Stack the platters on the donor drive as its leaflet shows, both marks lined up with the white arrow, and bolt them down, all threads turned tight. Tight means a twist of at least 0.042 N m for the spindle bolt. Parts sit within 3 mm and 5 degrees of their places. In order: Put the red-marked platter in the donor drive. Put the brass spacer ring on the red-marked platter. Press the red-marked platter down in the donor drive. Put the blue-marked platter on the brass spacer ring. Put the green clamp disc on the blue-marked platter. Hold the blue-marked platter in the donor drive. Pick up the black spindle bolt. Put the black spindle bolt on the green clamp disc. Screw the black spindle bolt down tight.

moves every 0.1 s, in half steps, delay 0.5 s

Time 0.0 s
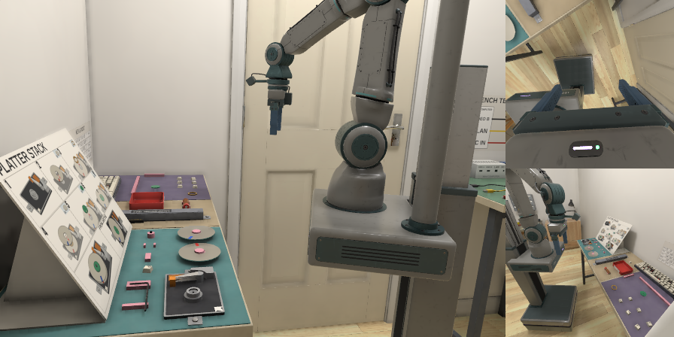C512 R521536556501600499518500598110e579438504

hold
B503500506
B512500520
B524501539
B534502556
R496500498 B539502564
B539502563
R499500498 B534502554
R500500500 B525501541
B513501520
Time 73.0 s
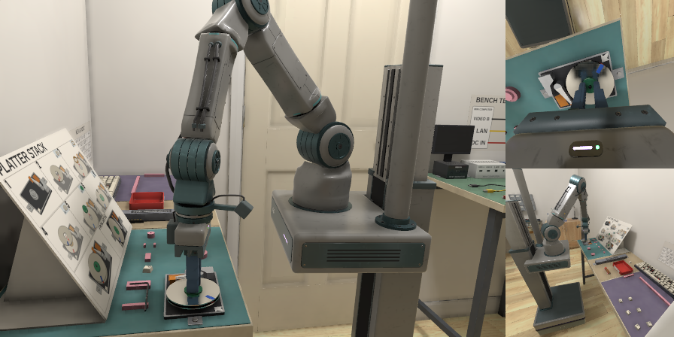C512 R477590412500600501521500402014e491463465

R501500502499432498500
R500500500499462498486
R500500500
hold
R500500500498500501500
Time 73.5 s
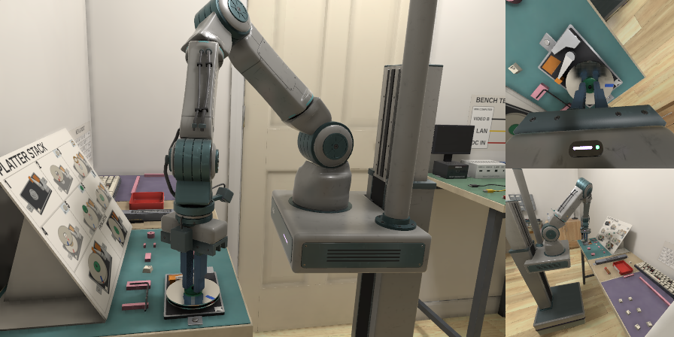C512 R477590412500600501595500468014e481468473

hold
hold
R500500500502540499500
R500500500502580499500
R500500500500608500500
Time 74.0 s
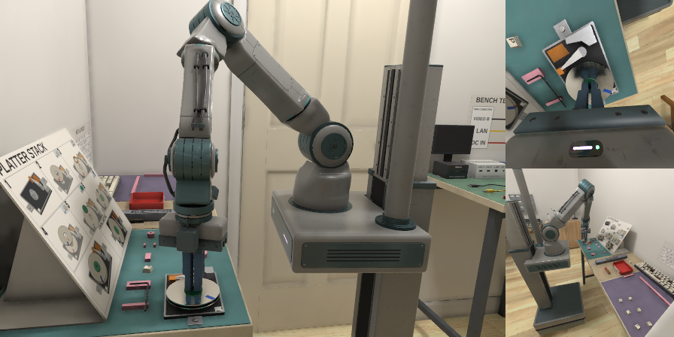C512 R477590412501600500599499484005e480469474

R500500500500618500500
R500500500501624502500
R500500500503626500500
R498500501500626500500
R498500501500624500500
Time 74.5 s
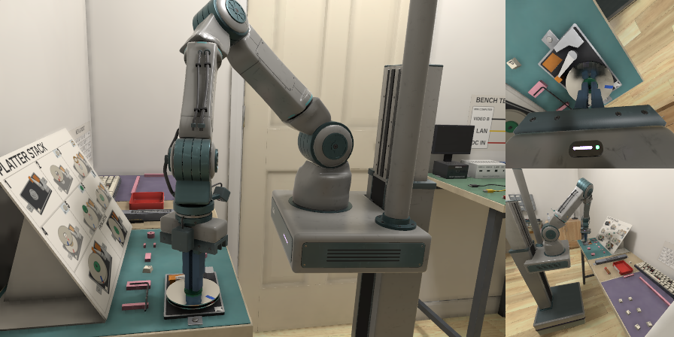C512 R477590412501600500581499442005e483467471

R498500501500624500500
R498500501502624499500
R500500503502624499500
R500500503502624499500
R500500503503626500500
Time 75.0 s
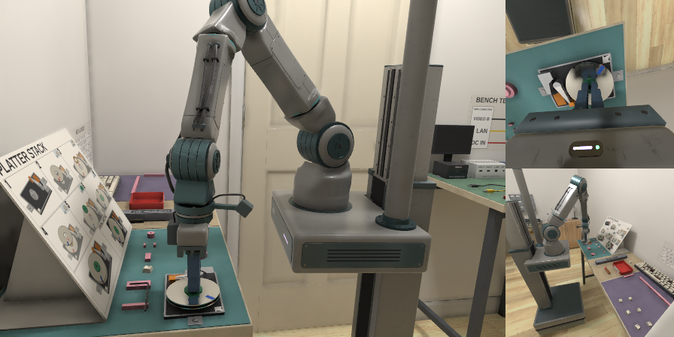C512 R477590412501600500484500401005e493462463

R500500503503626500500
R501500504502624499500
R501500504502624499500
R501500504502624499500
R502500503502624499500
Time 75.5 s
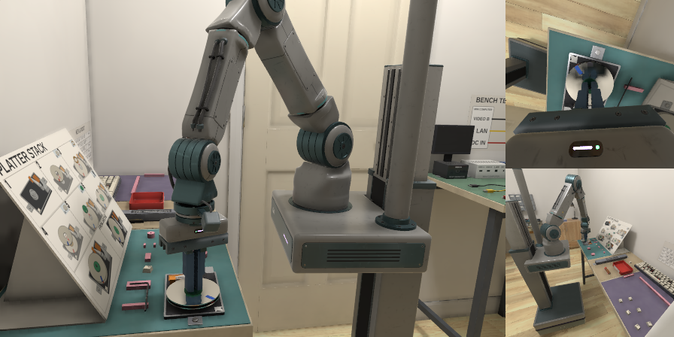C512 R477590411500600500404500471005e502459456

R502500503500624500500
R502500503502624499500
R502500503502624499500e540506467
R502500503502624499500
R504500502500624500500
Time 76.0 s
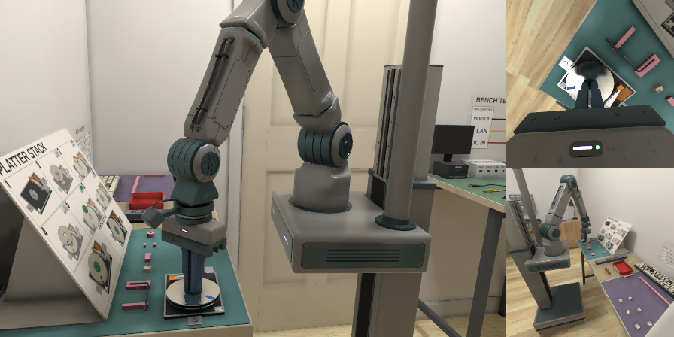C512 R476590412500600500431500573005e510459449

R504500502500624500500
R503500500499624498500
R503500500499624498500
R503500500500624500500
R503500500500626500500
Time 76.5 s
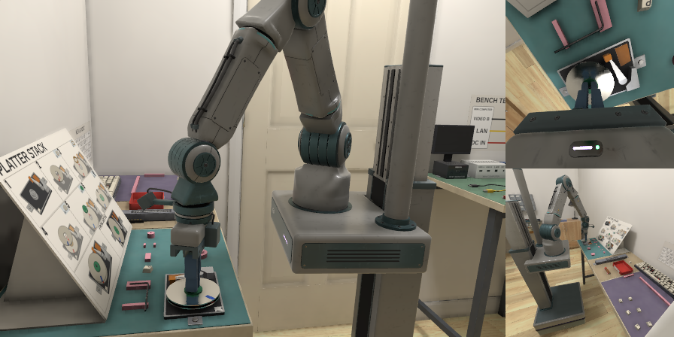C512 R476590412500600500535500594005e519460441

R502500499500624500500
R502500499499624498500
R500500500500624500500e542526463
R500500500500624500500
R500500500500614500500
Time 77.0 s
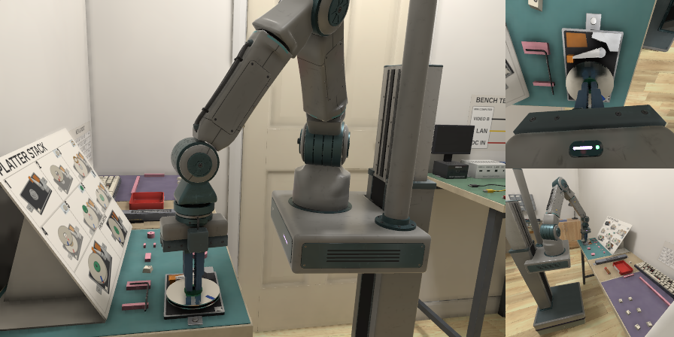C512 R476590412500600500599500510005e528463434

R500500500500600500500
R500500500500568500500
R500500500500538500510
R500500500500514500509
hold
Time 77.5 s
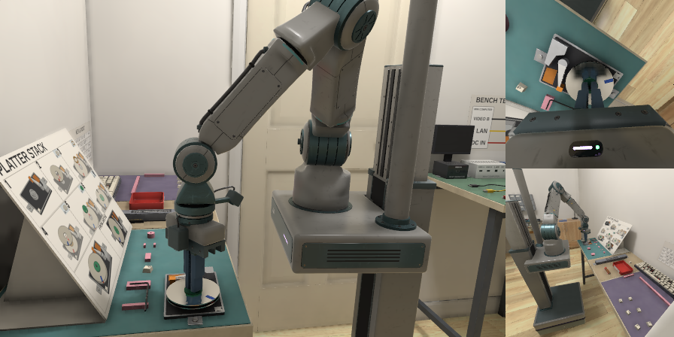C512 R477590412500600500556500417005e538469425

hold
hold
hold
R500500500500462500500
R500500500500422500500
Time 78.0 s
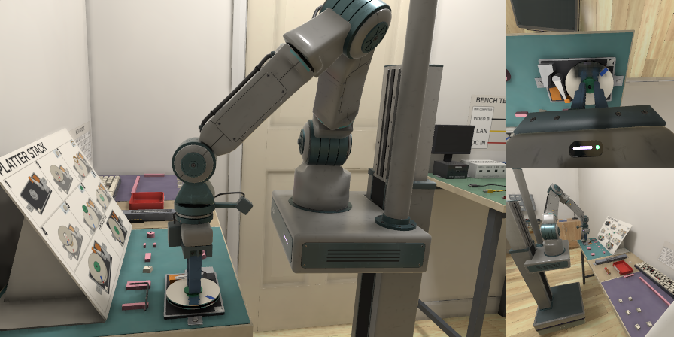C512 R477590412500600500525500403014e541471423

R498498501500396500500
R498498501500386500500
R500498500500380500500e468478527
R500500500500380500500
R500500500500380500500
R500500500500380500500
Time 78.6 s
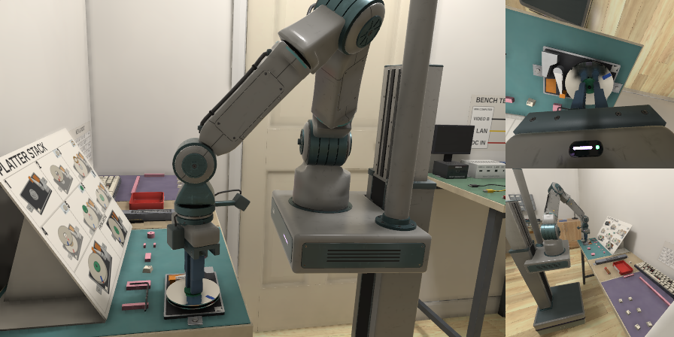C512 R477590412500600500565500424014e537468426

R501500502500380500500
R501500502500380500500
R500500500500380500500
R500498500500380500500
R500498500500380500500
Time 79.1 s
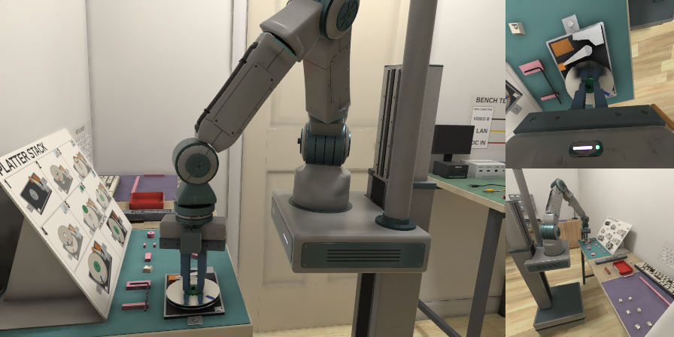C512 R476590412500600501598500520014e528463434

R498500501500380500500
R498500501500380500500
R500500500500380500500
R501500502500378500500
R500500500500380500500
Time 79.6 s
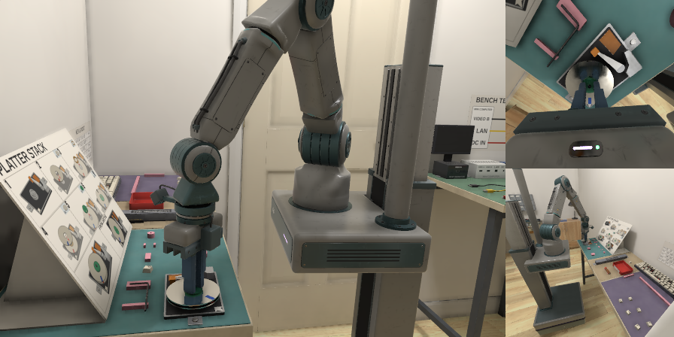C512 R477590412500600501529500596014e519460441

R500500500500380500500
R500500500500380500500e474502522
R501500502500380500500
R500500500500382500500
R500498500500390500500
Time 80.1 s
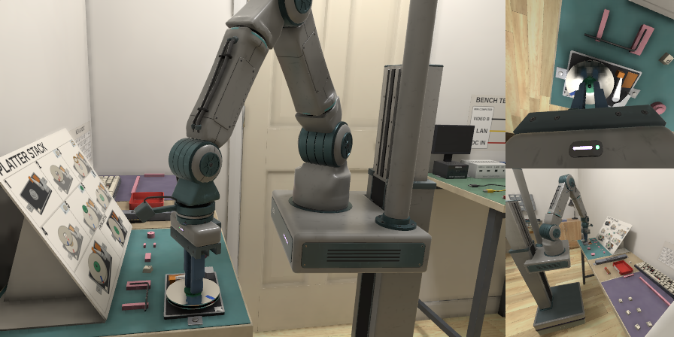C512 R477590412500600500430500571014e510459449

R498500501500402500500
R500500500500434500500
R500500500500464500500
hold
R501500502500496500486
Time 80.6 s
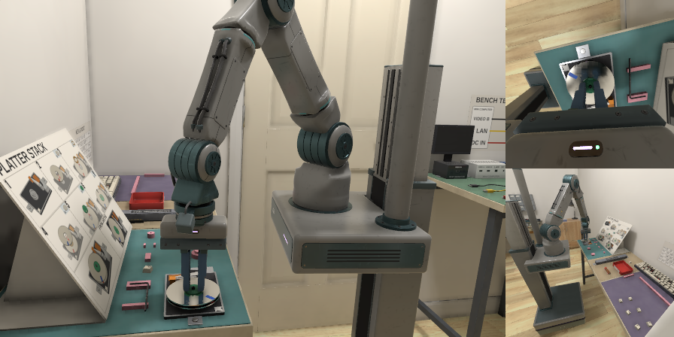C512 R477590412501600500403501475014e502459455

hold
R501500502
hold
hold
hold
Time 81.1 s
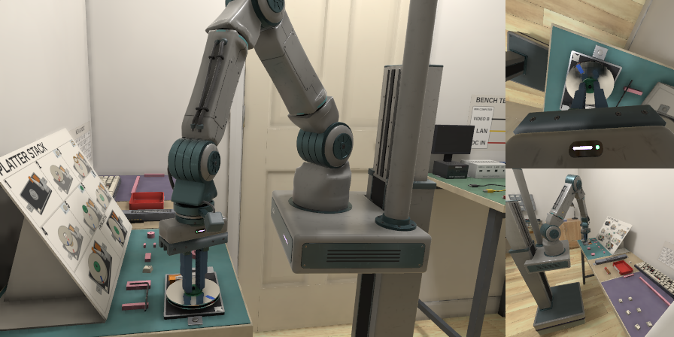C512 R476590412501600500417501444006e500460458

R501500502500538500500
R501500502500576500500
R501500502500602500500
R501500502502612499500
R501500502502618499500
R501500502502620499500
R501500502500620500500
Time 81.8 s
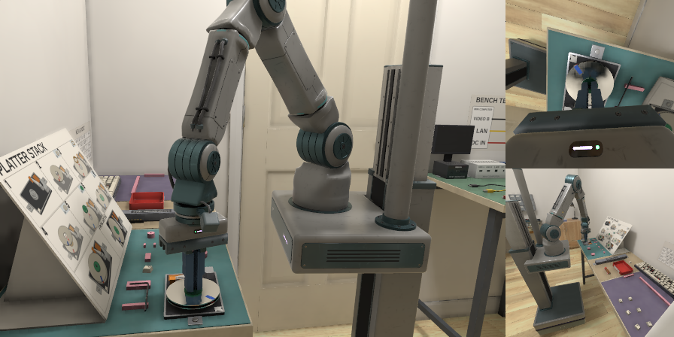C512 R476590412500600500406500466006e502459456

R501500502500618500500
R501500502500618500500
R501500502502618499500
R501500502502618499500
R501500502500618500500
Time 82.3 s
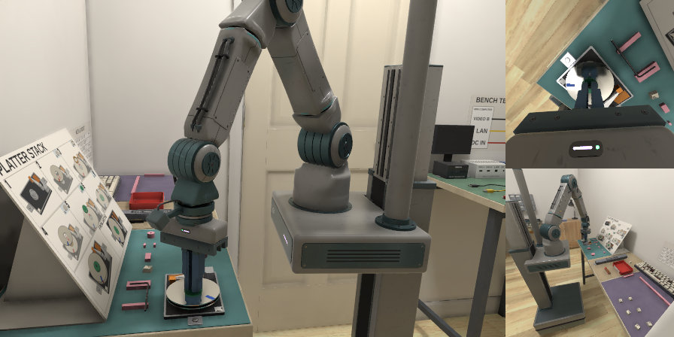C512 R476590412500600500422500563006e510459449

R501500502500618500500
R501500502500618500500e537508469
R501500502500616500500
R501500502500616500500
R501500502500618500500
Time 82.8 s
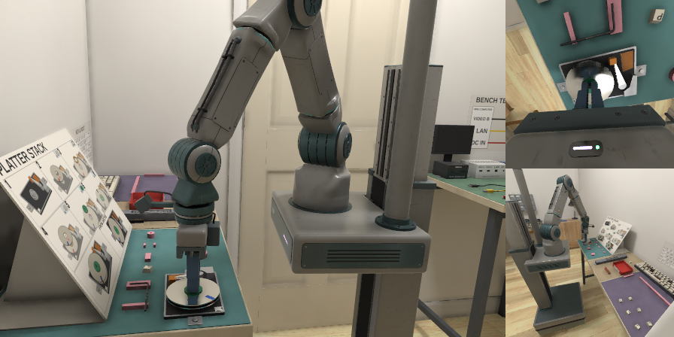C512 R476590412500600501516499599006e518460443

R501500502500618500500
R501500502500618500500
R501500502500616500500
R502500499500608500500e539522468
R502500499500594500500
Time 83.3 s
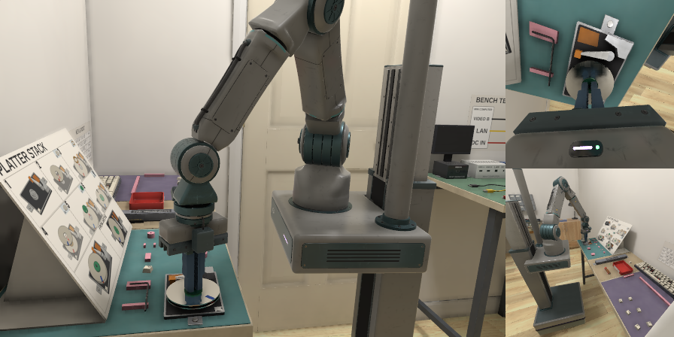C512 R476590412500600500593500536006e526462435

R500500500500564500500
R500500500500536500500
R500500500500514500500
hold
hold
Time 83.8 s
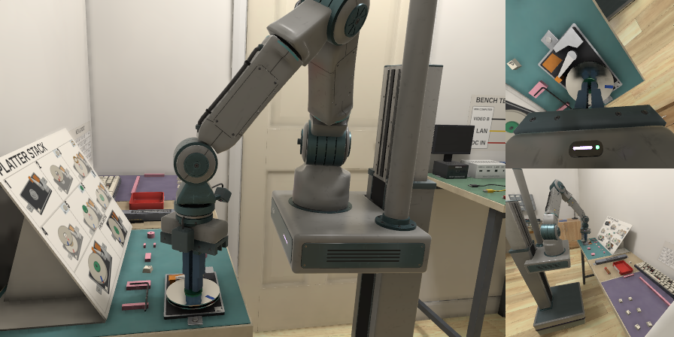C512 R476590412500600500582500443006e535467428

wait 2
R500500500500518500500
R500500500500538500500
R500500500500550500500
R500500500500554500500
R501500502500552500500
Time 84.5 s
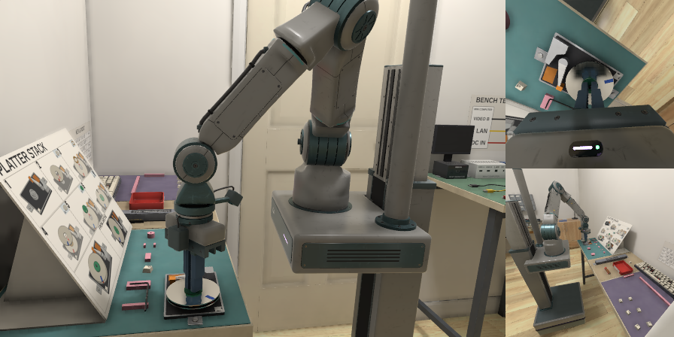C512 R476590412500600500572500431006e536468427

R500500500500546500500
R501500502500530500500
R500500500500516500500
R500500500500506500500
hold
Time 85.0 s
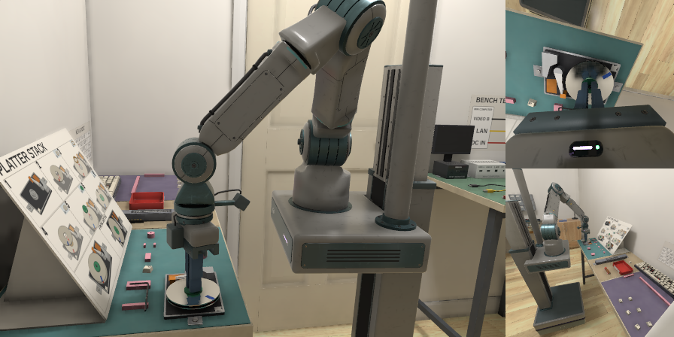C512 R476590412500600500539500408006e540470424

hold
hold
hold
R500500500500500500510
hold
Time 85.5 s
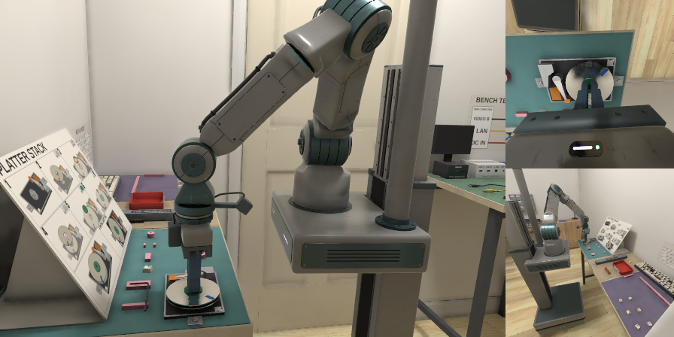C512 R477590412500600500524500403006e541471423

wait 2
R501494502e508502497
R501486502e516502498
R501470502500494500500e524498502
R500450500500482500500e525484513
R505428506500460500535e522458536
R513410518500436500500
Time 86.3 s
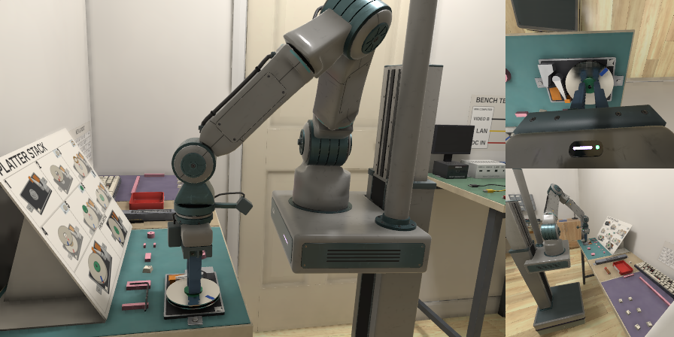C512 R476589412500600500524500403016e541472422

R527404535500418500500
R543410553500410500500
R553430563500408500500
R555450566500408500500
R546468558503418500500
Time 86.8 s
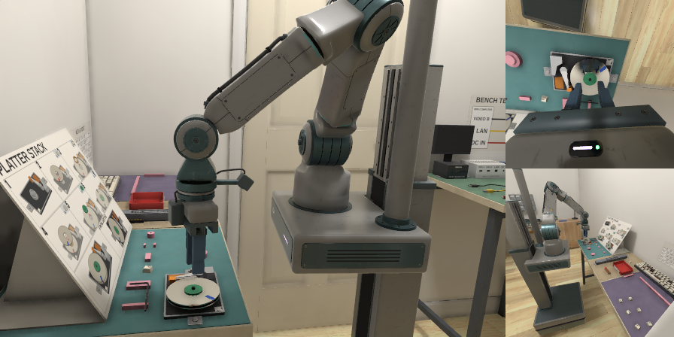C512 R478575413500600500549500413051e547464430

R535482543503440500500
R521492524502464499500
R508498511502484499500
hold
hold
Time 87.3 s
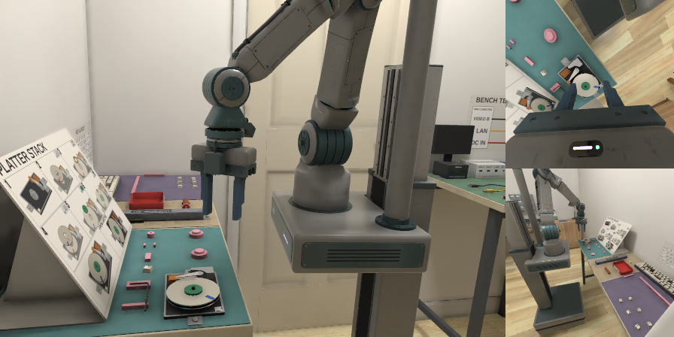C512 R490558428500600500597500474051e550444461

hold
hold
hold
hold
hold
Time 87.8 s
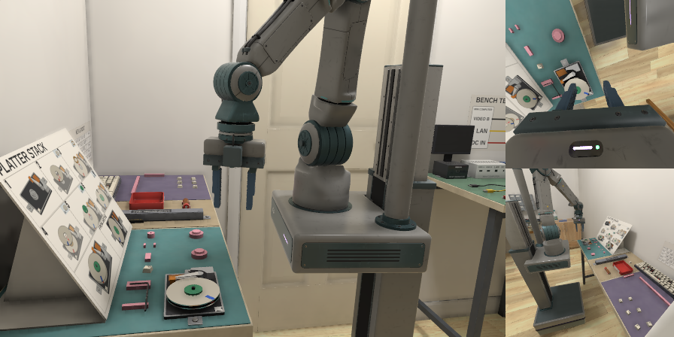C512 R493557431500600501600500491051e549442467

hold
hold
hold
hold
hold
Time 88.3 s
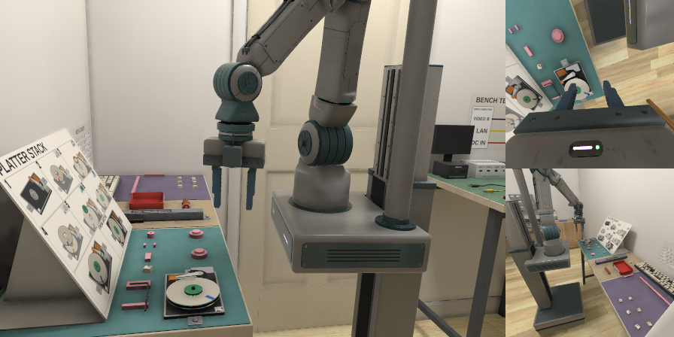C512 R493557431500600501600500490051e549442467

hold
hold
